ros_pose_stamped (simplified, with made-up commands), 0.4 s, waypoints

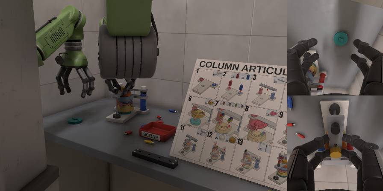R 589 -1 116, 26 -4 -97, 13 99 0, 22, tips 18 -17 146, 18 20 146, -18 20 146, -18 -18 146. L 471 134 125, -1 0 -100, 14 99 0, 74, tips 18 45 147, 18 -45 147, -18 -45 147, -18 45 147. Base. Camera -383 -356 364, 93 26 -25, 27 -96 1
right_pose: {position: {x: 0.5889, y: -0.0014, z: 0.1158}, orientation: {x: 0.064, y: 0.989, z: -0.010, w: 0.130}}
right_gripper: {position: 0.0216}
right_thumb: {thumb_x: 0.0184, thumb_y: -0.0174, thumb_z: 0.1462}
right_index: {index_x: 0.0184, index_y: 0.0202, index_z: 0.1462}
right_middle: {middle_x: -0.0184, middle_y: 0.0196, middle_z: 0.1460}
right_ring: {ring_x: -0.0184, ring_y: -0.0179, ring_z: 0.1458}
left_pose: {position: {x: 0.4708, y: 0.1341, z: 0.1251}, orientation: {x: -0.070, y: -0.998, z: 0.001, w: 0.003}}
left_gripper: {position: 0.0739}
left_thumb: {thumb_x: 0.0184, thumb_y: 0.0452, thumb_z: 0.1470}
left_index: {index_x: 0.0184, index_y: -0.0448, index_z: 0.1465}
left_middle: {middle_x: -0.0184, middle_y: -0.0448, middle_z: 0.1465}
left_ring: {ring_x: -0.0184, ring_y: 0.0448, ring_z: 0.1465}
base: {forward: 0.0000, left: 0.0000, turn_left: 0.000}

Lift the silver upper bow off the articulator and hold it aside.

right_pose: {position: {x: 0.5895, y: -0.0019, z: 0.1286}, orientation: {x: 0.064, y: 0.989, z: -0.010, w: 0.131}}
right_gripper: {position: 0.0071}
right_thumb: {thumb_x: 0.0184, thumb_y: 0.0047, thumb_z: 0.1355}
right_index: {index_x: 0.0184, index_y: -0.0121, index_z: 0.1304}
right_middle: {middle_x: -0.0184, middle_y: -0.0125, middle_z: 0.1303}
right_ring: {ring_x: -0.0184, ring_y: 0.0114, ring_z: 0.1311}
left_pose: {position: {x: 0.4707, y: 0.1341, z: 0.1252}, orientation: {x: -0.070, y: -0.998, z: 0.001, w: 0.003}}
left_gripper: {position: 0.0741}
left_thumb: {thumb_x: 0.0184, thumb_y: 0.0450, thumb_z: 0.1470}
left_index: {index_x: 0.0184, index_y: -0.0451, index_z: 0.1465}
left_middle: {middle_x: -0.0184, middle_y: -0.0451, middle_z: 0.1465}
left_ring: {ring_x: -0.0184, ring_y: 0.0451, ring_z: 0.1465}
base: {forward: 0.0001, left: 0.0000, turn_left: 0.000}
